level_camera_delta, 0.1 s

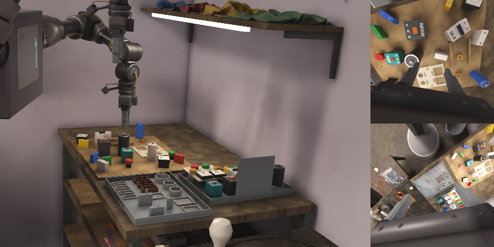R -192 178 1445, 0 100 0, -4 0 100, 110. L -209 495 1873, 0 100 0, 2 0 100, 62. Camera 628, 2 25 97, 100 -7 0

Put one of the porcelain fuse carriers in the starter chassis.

R500500500 L489508524500500500500
